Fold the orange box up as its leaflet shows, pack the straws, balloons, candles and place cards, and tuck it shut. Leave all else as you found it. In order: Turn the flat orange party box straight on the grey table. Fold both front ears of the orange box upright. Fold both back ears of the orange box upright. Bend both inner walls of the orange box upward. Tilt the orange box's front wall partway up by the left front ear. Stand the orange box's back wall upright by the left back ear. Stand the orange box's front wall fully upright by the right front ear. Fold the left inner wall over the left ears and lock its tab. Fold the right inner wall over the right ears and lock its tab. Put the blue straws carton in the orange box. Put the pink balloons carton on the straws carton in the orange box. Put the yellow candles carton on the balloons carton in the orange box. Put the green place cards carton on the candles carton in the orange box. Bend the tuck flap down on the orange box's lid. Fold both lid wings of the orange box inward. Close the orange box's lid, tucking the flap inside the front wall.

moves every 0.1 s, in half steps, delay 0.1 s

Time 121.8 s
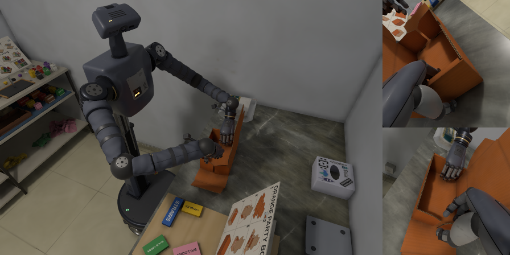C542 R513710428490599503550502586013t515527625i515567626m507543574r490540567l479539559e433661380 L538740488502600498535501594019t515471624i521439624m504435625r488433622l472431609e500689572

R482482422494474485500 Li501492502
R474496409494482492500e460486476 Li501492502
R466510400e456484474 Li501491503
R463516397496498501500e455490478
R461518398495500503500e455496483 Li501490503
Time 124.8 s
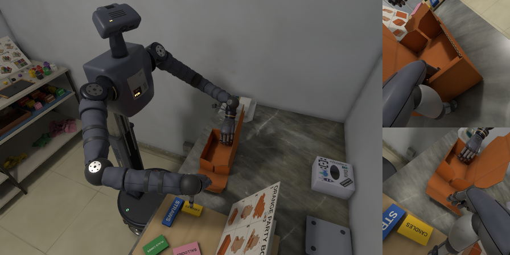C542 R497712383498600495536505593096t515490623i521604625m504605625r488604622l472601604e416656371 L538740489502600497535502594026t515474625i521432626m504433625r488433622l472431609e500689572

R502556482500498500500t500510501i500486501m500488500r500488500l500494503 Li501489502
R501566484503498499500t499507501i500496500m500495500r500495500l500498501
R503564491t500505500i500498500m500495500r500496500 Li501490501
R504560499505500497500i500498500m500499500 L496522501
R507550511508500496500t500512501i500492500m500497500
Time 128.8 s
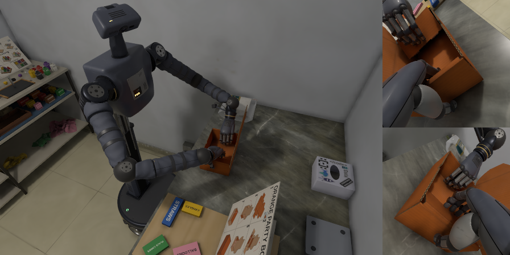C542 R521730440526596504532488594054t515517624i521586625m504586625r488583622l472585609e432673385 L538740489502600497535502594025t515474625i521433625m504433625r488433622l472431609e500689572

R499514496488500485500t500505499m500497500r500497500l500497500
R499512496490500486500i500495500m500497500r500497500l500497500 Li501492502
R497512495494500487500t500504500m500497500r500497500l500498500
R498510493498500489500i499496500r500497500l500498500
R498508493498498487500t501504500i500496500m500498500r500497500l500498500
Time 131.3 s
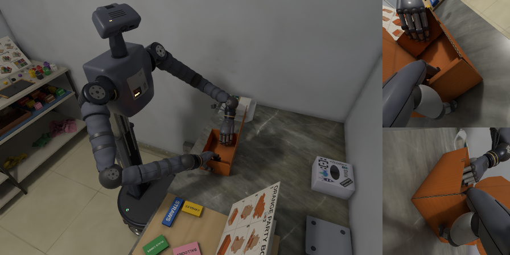C542 R519735435559580493526489596022t514536622i521573625m504571625r488568622l472570609e418677381 L538740488503600497535501594026t515474625i520431625m504433625r488433622l472431609e500689573

Rt504517494i500486497m500494499r500499500l501499500 Li501501501
R500502500500500500500t504518493i500485496m500494498
Rt504519492i499485496m500493498r500498500l500499500 Li501502501
Rt504520492i499484496l500499500 L497522509i501502501
Rt504521492
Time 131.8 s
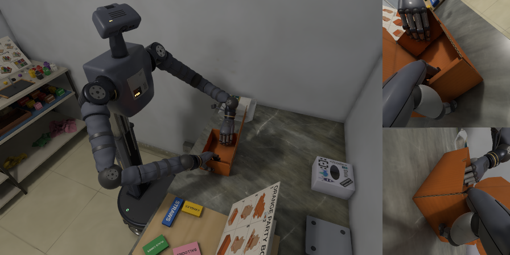C542 R519735435559580493526489596019t514537622i521571625m504569625r488567622l472569609e418677381 L538740488503600497535502594026t515474625i521432626m504433625r488433622l472431609e500689573

Rt505522491i499484496m500493498r500495499 Li501503500
Rt505523490i499483496l500499500
R501502503t506524489m500492497
Rt506526488i500483495r500495499l500499500 Li501503500
Li501504500
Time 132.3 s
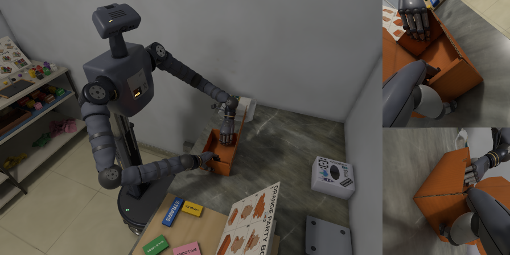C542 R519735435559581493526489596016t514537622i521569625m504567624r487565622l472567609e418677381 L538740488503600497535502594026t515474625i521432626m504433625r488433622l472431609e500689573

Rt507528487i499483495m501493498l500499500
Ri499482495m501493498r500497499
Rt507529485i499482494
Rt507530485m500492497 Li501504499
Rt507529485
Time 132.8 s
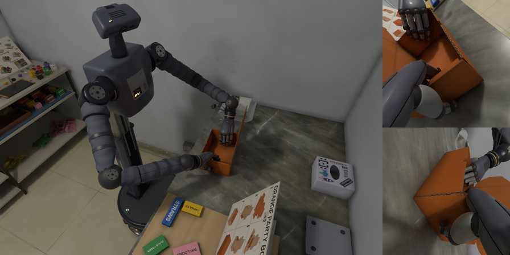C542 R519735435559581492526490596013t514539622i521567625m504566624r487564622l472567609e418677381 L538740488503600497535502594025t515474625i521432626m504433625r488433622l472431609e500689573

Li501505499
hold
hold
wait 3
R503506505 Li501506500
R503510505
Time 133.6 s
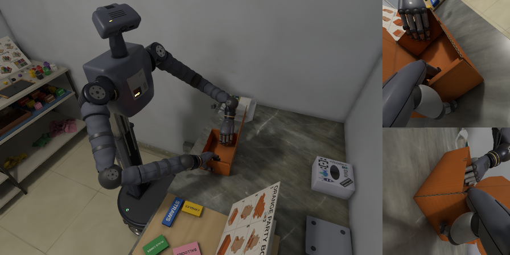C542 R519735435559581492526490596013t514539622i521567625m504566624r487564622l472567609e418677381 L538740488503600497535502594025t515474625i521433625m504433625r488433622l472431609e500689573

R503514505t508528485r501496498
R505518504
R504520506498498499500
R504522506493498502500m500494498r500495498
R504524506490498503500t505527486i499484495r500496499
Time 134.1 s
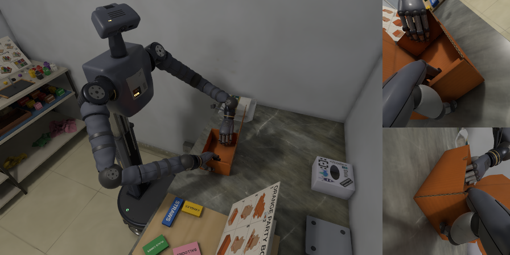C542 R519736435558581491527491596010t514540621i521565624m504565624r488564621l472567609e419677382 L537740488504600497535501594024t515474625i522435626m504433625r488433622l472431609e499689573

R506524508491496501500 Li500503499
R506526508 Li500502499
R506528506501498498500
R504530506503498497500r500499500 Lt500498499i499500500
R504532506503498497500
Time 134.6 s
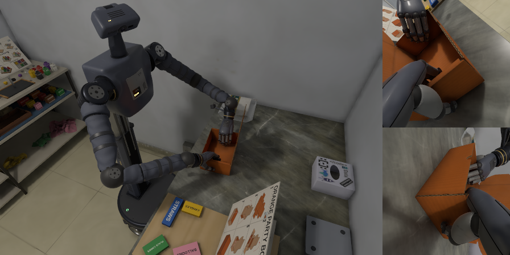C542 R519736435557581487528496596005t512541620i521561624m504562623r488561621l472567609e420677383 L537740488504600498535501594024t515474625i521436625m504433625r488433622l472431609e499689573

R504534506503496497500 Li500500501
R507536504504496495500r501500500
Ri500490496 Li500499501
R505536504501494496500 Li500499501
Rr499499500
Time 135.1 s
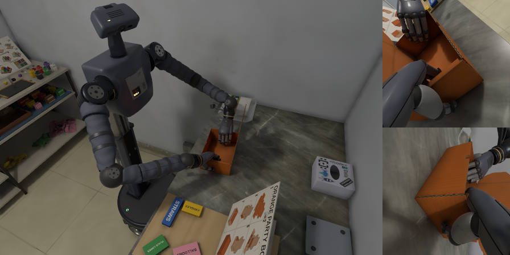C542 R519736435557581489529493595004t512541620i521559623m504561623r488562621l472567609e420678383 L537740489504600498535501594024t515473624i521435625m504433625r488433622l472431609e499689573

Lt499499500i501499501
Rt507523489i499492497 Li501498501
R506538506t506518493i499495498m501500500r500501500
R506538506503492497500t505514495i500497499m500501500r500502500 Lt500499500
Rt505512496i500499499m500502500 Li501498500
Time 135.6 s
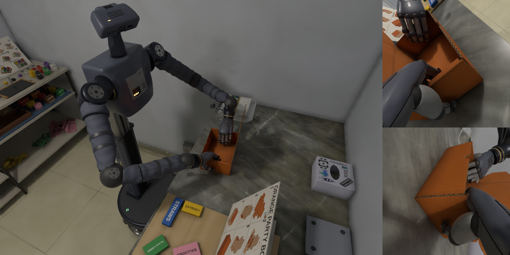C542 R519736435557581489529493595005t512540621i520559623m504561623r487562621l472567609e420677383 L537740489504600498535501594024t515473624i521435625m504433625r488433622l472431609e499689573

R505538504504494495500t505511497m500502501r501500500
R505538504t505511497i500501500m500502501r500499500 Li500497500
Rt505510497 Li500498501
Ri500501500m500501500 Li500498501
Rt504510496m500501500 Lt500501500
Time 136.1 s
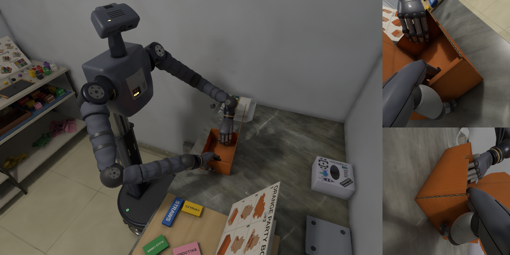C542 R519737436558581491528490595009t512537622i521560623m504564624r487562621l472567609e420678383 L537740489504600498535501594024t515472624i521434625m504433625r488433622l472431609e499689573

Rt504510497i500501501
Ri500501501r500501500
Li500497502
Rt504510497
Rr500499500
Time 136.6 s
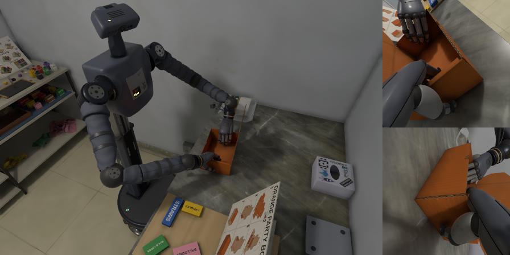C542 R519737436558581492528490596011t512536622i521561624m504565624r487563621l472567609e420678383 L537740489504600498535501594024t515473624i521434626m504433625r488433622l472431609e500689573

Rr500499500
Li501496501
hold
Rr500501500
Rt504510497
hold
Rr500499500 Li500496501
Ri500501500r500499500
hold
Rr500501500 Li500495501
hold
hold
Rr500499500
Rr500499500
Li501495501
hold
Rr500501500
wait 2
Rr500499500
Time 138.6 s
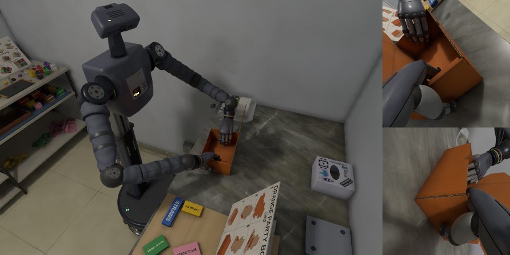C542 R519737436558581492528490596012t512536622i521562624m504565624r487563621l472567609e420678383 L537740489504600498535501594025t515473624i521434625m504433625r488433622l472431609e500689573

Rr500499500
hold
hold
Rr500501500 Li500496502
hold
hold
Rr500499500
Rr500499500 Li500495501
hold
Rr500501500
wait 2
Rr500499500
Rt504508498m500501500r500499500 Li501495501
Rt503501500i500502501m500501501r500501500l500501500
Rt503494501i500504501m500502501r500504501l500502500
Rt503492501i500504501
R503536497t502492502r500503500 Li500495501
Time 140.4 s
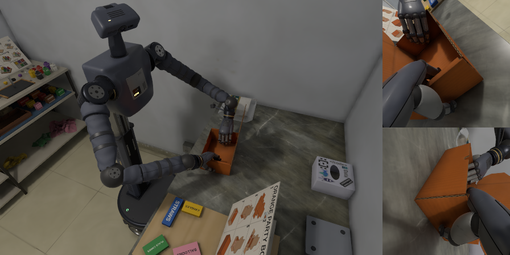C542 R520737436557582493527489596018t514532623i521565625m504566625r487565622l472568609e420678383 L537740489503600498535501594025t515473624i521433625m504433625r488433622l472431609e500689573

R504538495500498494500t501495501i500501501l500501500
R502540494t500498501
hold
Rt500501500
R503538492
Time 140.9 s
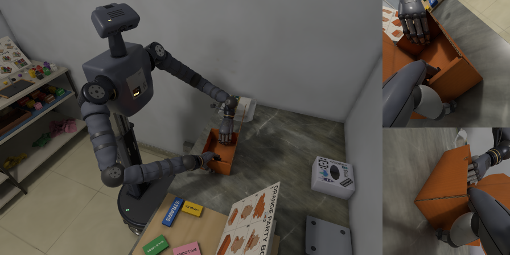C542 R520737437557582495527488596025t515527625i521566626m504567625r487567621l472569609e421678383 L537740489503600498535501594025t515473624i521433625m504433625r488433622l472431609e499689573

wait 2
R503542492t500492500i500508500m500508501r500508500l500508500 Li500497502
R504544495t500490500i500510500m500510501r500510500l500510500
R503546497
R504548495m500504500
hold
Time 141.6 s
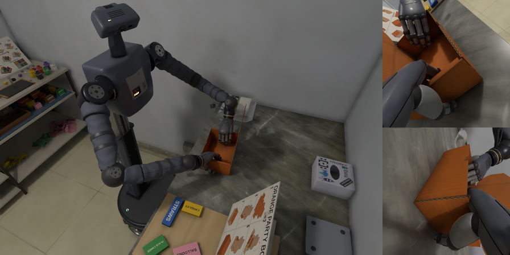C542 R520738438557582495527488596043t515518625i521576626m504576626r487576621l472578609e421679384 L537740489504600497535501594025t515473624i521434626m504433625r488433622l472431609e500689573

R501546492
Li501496500
hold
Rt500497500i500503500m500503500r500503500l500503500
R502544494501498490500t500490500i500510500m500510500r500511500l501508500
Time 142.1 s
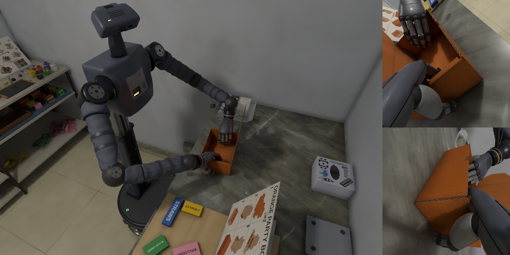C542 R520738438556582494527488596045t515517625i521576626m504577626r487577621l472579609e421679384 L537740489504600497535501594025t515473624i521433625m504433625r488433622l472431609e500689573

R504544495504498489500i500510500r500510500l501508500
R504542495506498487500 L504520499i501497501
R503542497506498487500
R503542497506498487500l500502500 L504518499i501498501
R503542497506498487500
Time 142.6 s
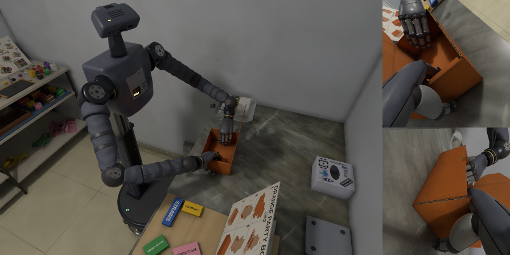C542 R520738439558581500527481594064t515507625i521587626m504586626r487587621l473588609e420681385 L537740489504600498535501594025t515473624i521433625m504433625r488433622l472431609e500689573

R505542497508500488500 L504516501i500498501
R505542497508500490500e478540526
R504542495505500491500e480536523 L504516499
R504542495
Li501499501
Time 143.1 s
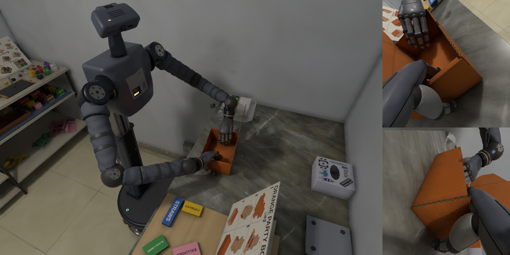C542 R521737439561579504526475593064t515507625i521587626m504587626r487587621l473589609e419682385 L537740490504600498535501594025t515473624i521432625m504433625r488433622l472431609e500689573

hold
Li501500501
R502540494
R501536496
R501534496
R501530496
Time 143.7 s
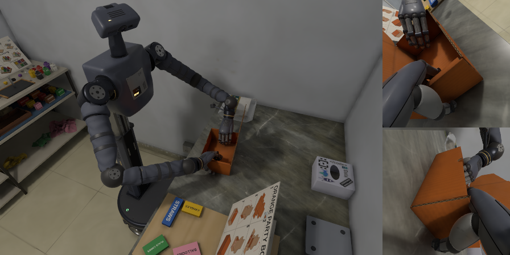C542 R521737439561579504526475593064t515507625i521587626m504587626r487587621l473589609e419682385 L537740489504600498535501594025t515473624i521433626m504433625r488433622l472431609e500689573

R501526496 Li500499500
R501524496
hold
Li500499500
hold
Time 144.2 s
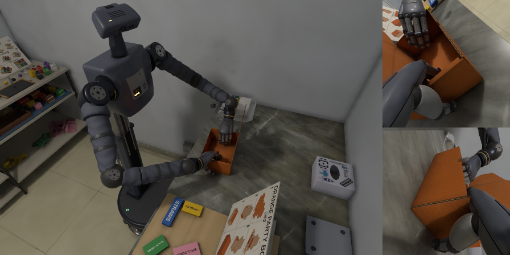C542 R521737439561579505527474593064t515507625i521587626m504587626r487587621l473589609e418682385 L537740489503600498535501594025t515473624i521433625m504433625r488433622l472431609e500689573

hold
R501524496505498491500t500497500i500503500m500503500r500503500l500503499
R501522496510498491500
R501522496512498489500
R501522496512498489500
R500522494512498489500
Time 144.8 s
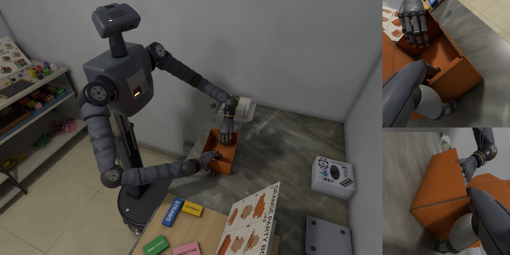C542 R521737440563577510526467591070t515505625i521589626m504589626r487590621l473592608e415687388 L537740489503600498535501594025t515473624i521433625m504433625r488433622l472431609e500689573

R500522494510498489500
R500526494508498490500 Li499500500
R500530494 Li499501500
R500534494
R502536494
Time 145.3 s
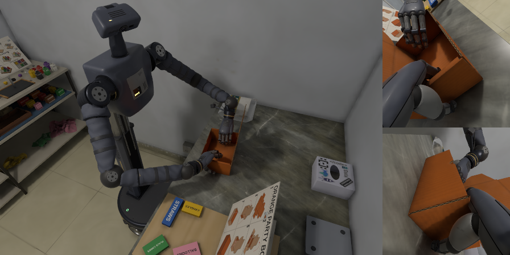C542 R521737441565575515526461588070t515504625i521590626m504589626r487590621l473592608e414690390 L537740489503600498535501594025t515473624i521433625m504433625r488433622l472431609e500689573

R503540497
R503542497
Rt501499500
Li501501501
hold
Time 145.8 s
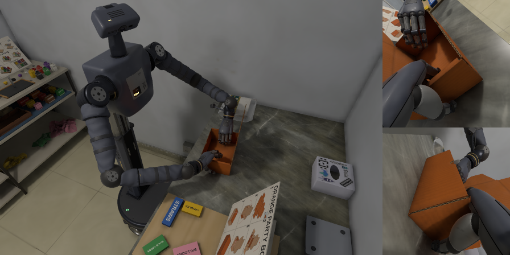C542 R521737441564575514525461589070t514504625i521590626m504589626r487590621l473592608e415689390 L537740489504600498535501594025t515473624i520433625m504433625r488433622l472431609e500689573

Rt501499499
Lt500504500i501496500m500496500r500496500l500496500
R503538497 Lt500512500i501485500m500487500r500489500l501489500
R503534499 L506510502t500520500i501475499m500480500r500485500l500480500
R504530499503500492500t500500501 L504468499t500521500i501466498m500479500r500480500l500482499
R504526499 L504422495i501468497r500485500
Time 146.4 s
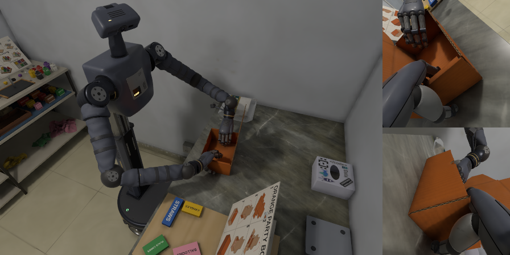C542 R521737441564576515525461589071t514503624i521590626m504589626r487590621l473592608e414689390 L537739490503600499535500594055t515488625i522418625m504418625r488420622l472414610e500688574

R504524499 L508392496i499491499r500490500l500495498
L506394500499498502500i499506501
L511414512496490511500i499510502
Rt502500500 L515442524495482521500
L519470530493476527500
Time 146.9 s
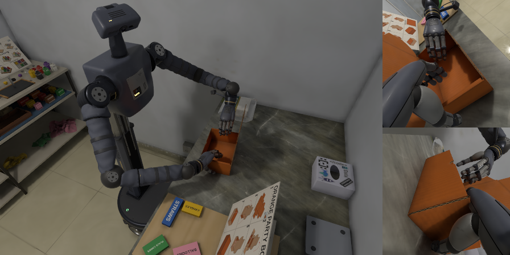C542 R522736441564575515525461589071t514504625i521590626m504589626r487590621l473592608e414690390 L537713492499600497530503595076t514499624i521406625m504408625r488407622l473409608e505681578

L521488530492474529500
L519498532492474529500
L519498532492476529500
L519498532492476529500
L519498532493474527500
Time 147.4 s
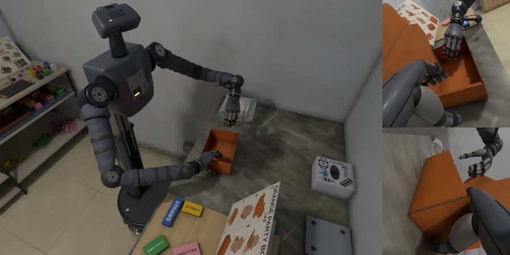C542 R522736441565575515525461589071t515504625i521590626m504589626r487590621l473592608e414690391 L540709500475596487505515599076t514499624i521407625m504408625r488407622l473409608e501680584

L519500532493474527500
L519498532492476529500
L519500530492476529500
L518502527493474527500
Rt502500500 L518506523493474527500
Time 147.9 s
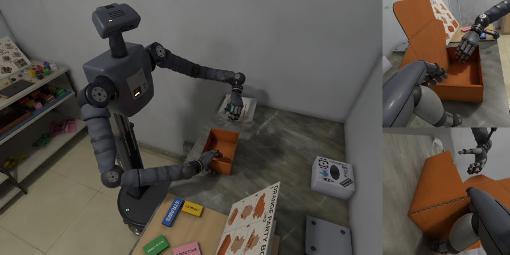C542 R522736441565575515525461589071t515504625i521590626m504589626r487590621l473592608e414690391 L544708509456585471477520595076t514499624i521407625m504408625r488407622l473409608e497681590

L520510517492476529500
Rt502500499 L520512511492476529500
L520514505493474527500
L520518498493474527500
Rt501500500 L519522494493476527500
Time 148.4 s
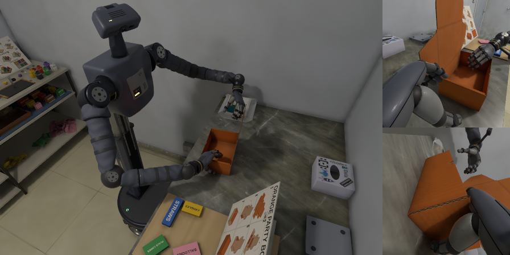C542 R522736442565575515525461589070t516504624i521590626m504589626r487590621l473592608e414690391 L547709512445569453450517585076t514499624i521407625m504408625r488407622l473409608e494683591

L520524490492476529500
L520524490492474529500
L521524488493474527500
Rt500500501 L520526490493474527500e491510497
L519524487493474527500
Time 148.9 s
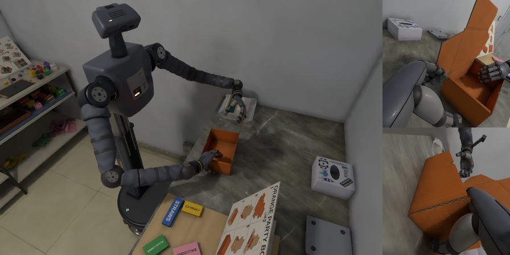C542 R522736442565575515525461589070t516504624i521590626m504589626r487590621l473592608e414690391 L551714509442550435428507569076t514499624i521407625m504408625r488407622l473409608e491687589

L518524489493474527500
Rt500499500 L517524487493476527500
L517524482493476527500
L510524465494478525500
L501522448495480521500
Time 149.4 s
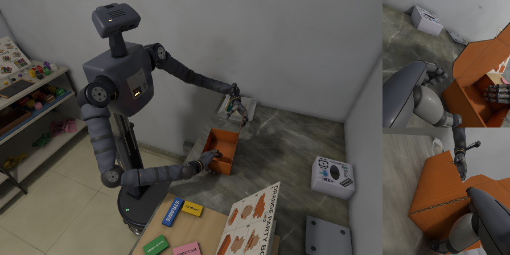C542 R522736442565575515525461589070t515505625i521590626m504589626r487590621l473592608e414690391 L555719505449531420414491551076t514499624i521407625m504408625r488407622l473409608e487692587

L492514436496488511500
L485508434
Rt500498500 L483508431
L486506436
L493504459
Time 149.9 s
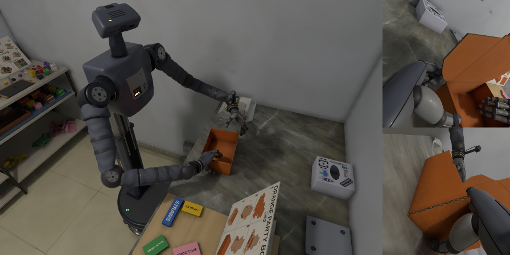C542 R522736442565575515525460589070t515504625i521590626m504589626r487590621l473592608e414690391 L551721488453525416412486545076t514499624i521407625m504408625r488407622l473409608e486696580

hold
hold
hold
hold
R503532497 L505514497
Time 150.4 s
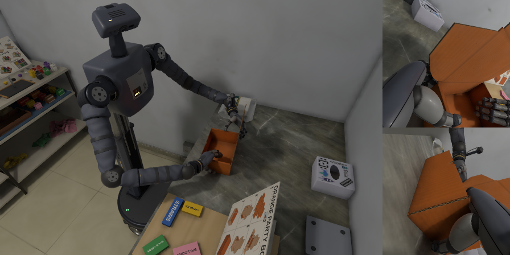C542 R522736442565575515525460589071t515504625i521590626m504589626r487590621l473592608e414690391 L550721485453525416412486545076t514499624i521407625m504408625r488407622l473409608e486697580

R503536497 L505522497
R501538496
L508510496t499500500
hold
Rt502498499 Lt497500500
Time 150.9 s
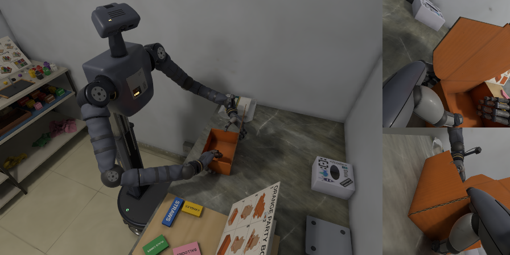C542 R522737442564575515525461588070t514504625i521590626m504589626r487590621l473592608e414690391 L550723485453525416412486545076t518499624i521407625m504408625r488407622l473409608e486697578

Lt497495500i500505500m500504500r500503500l500501500
L503506497t497491501i500505501m500502500r500504500
Rt502498500 L501504498t498479500i500511501m500505500
Rt503498500 L500504500t499467497i500516500m500508500
Lt498480498i500511500m500506500r500505500l499501499
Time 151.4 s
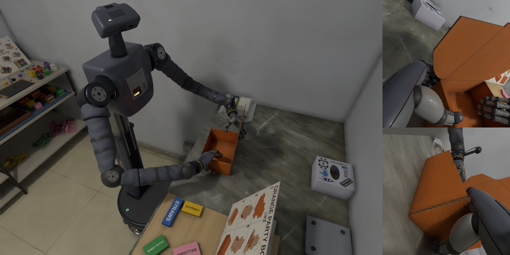C542 R522737442564575515525461588071t514504624i521590626m504589626r487590621l473592608e414690391 L549723485453525416412486545060t518488625i521414626m504411625r488411622l474413610e485697579

Li500511499m500509499r500509500l499505499
Lt496499499i500510498m500509499r500515500l499511499
Rt503498501 Lt496502500i500508499
Lm500505500r500501499l500507499
Rt503502501m500498500r500498500l500499501 Lt497502500i500503500m500503500r500502499l500499500
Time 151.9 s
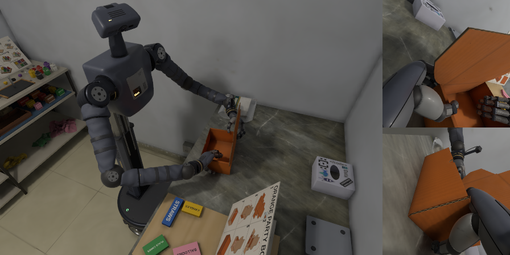C542 R522737441564575515525461589070t514504624i521590626m504589626r487590621l473592608e414690391 L550723486453525415412486545038t519477624i521425625m504423625r487423622l473424609e485697579

R503534499t501504500i500497500m500495500r500494500l500495501 L501506496t497502500i500501500m500501500r500501499l500497500
R503530499l500494501e492522518 Lt497505500i500499500m500499500r500499500l500496500
R503530497494498494500t501504500i500497500m500495500r500495500l500494500 L501508496t496507500i500496500m500498500r500498500l500495500
R503530492487498496500t500504500i500497500m500495500r500495500l500495500 Lt496507500i500496500m500497500r500498500
R501532490482498496500t500504500i500496500m500495500r500495500l500495500 L501508498t496508500
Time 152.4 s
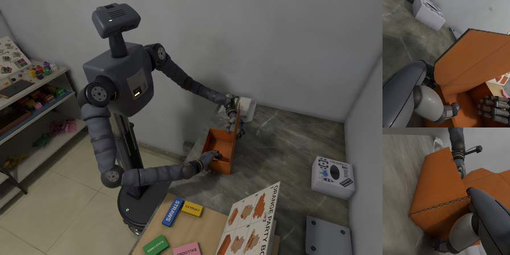C542 R521737441563577513526464590062t515508624i521586626m504584626r487584621l473584609e416687388 L549723486453525415412486545043t518481624i521423625m504422625r487421621l472419609e485698580

R500532487480500495500t500504500m500495500r500495500l500495500 Lt495507500r500499500
R500530487480496497500t500504500i500496500m500495500r500495500l500495500 Lt494507500
R500526487479492499500t500504500i500496500m500494500r500495500l500495500
R499522485481490500500t500504500i500496500m500494500r500495500l500495500 Lt493506500
R498518482482490498500t500504500i500495500m500494500r500495500l500495500 Lt492506500
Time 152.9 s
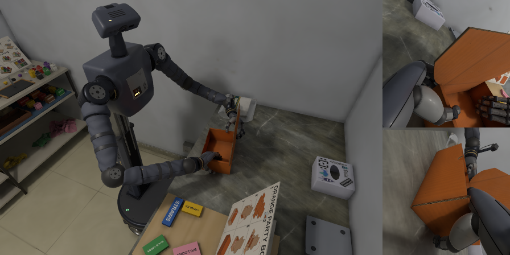C542 R521737439559581501524481595048t515514624i521580626m504575626r487576621l473577609e421678383 L549723486453525415412486545050t518485624i521421625m504420625r487420621l472418609e485698580

R499518483486492497500t500504500i500495500m500494500r500495500l500495500
Rt500504500i500494500m500494500r500495500l500495500 Lt492503500
R499518489t500505500i500494500m500494500r500495500l500495500 Lt491502500
Rt500505500i500494500m500494500r500495500l500495500 Lt491501500
R499518489t500505500i500494500m500494500r500495500l500495500 Lt491501499
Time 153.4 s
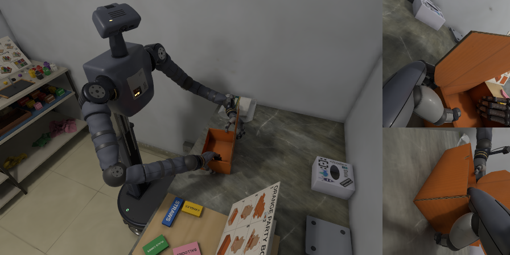C542 R521737437558581496521489597033t515521624i521572626m504566626r487568621l472569609e422676383 L549723486453525415412486545053t517488625i521421625m504420625r487420621l472418609e485698580

Rt500505500i500494500m500494500r500495500l500495500 Lt490500499
Rt500505500i500493500m500494500r500495500l500495500
Rt500505500i500493500m500494500r500495500l500495500 Lt490499499
Rt500505500i500493500m500494500r500495500l500495500 Lt490499499
Rt500506500i500493500m500494500r500495500l500495500
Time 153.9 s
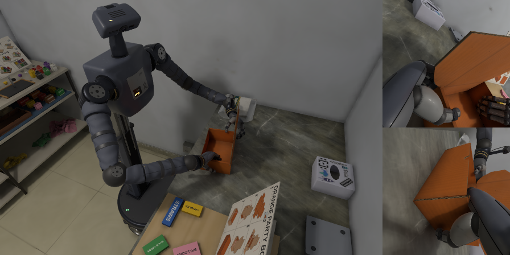C542 R521737437558581496521489597016t515528625i521562626m504556626r487560621l472561609e422676383 L549723486453525415412486545052t516488625i521421625m504420625r487420621l472418609e485698580

Rt500506500i500493500m500495500r500495500l500495500 Lt489499499
Rt500500499i500493499m500497499r500495500l500495500
Rt500505499i500496499r500493500l500494500 Lt489498498
Rt501520493i500492496m500494496r500493500l501494500
R499516489t503534487i499486493m501490495r501495498l501498499
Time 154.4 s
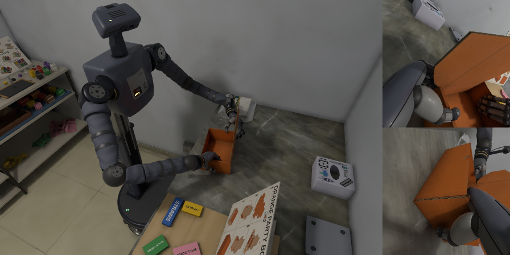C542 R521737437558581496521490597008t515530625i521553625m504552626r487553622l471553610e422676383 L549723485453525415412486545051t516487624i521421625m504420625r487420621l472418609e485698580

R498512489t505541481i499483491m501488494r502493497l502496499 Lt489498499
R498510489r502493497
R497506490t505539480i499484492m500488494r501493497l501496499
Rl501496498
Rl502495498 Lt488497499
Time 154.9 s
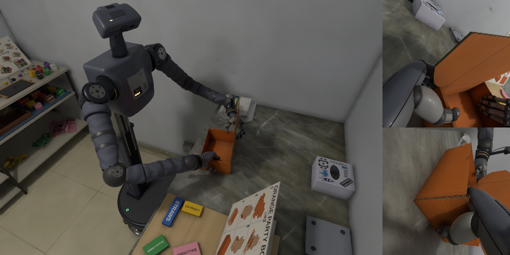C542 R520737437558582495521491597003t515532624i521551624m501551626r487552623l471553610e422676382 L549723485453525415412485545052t516487624i521421625m504420625r487420621l472418609e485698580

Rl502496499 Lt488496499
R499506491
R499506491504498495500
Lt488496498
Lt488495498
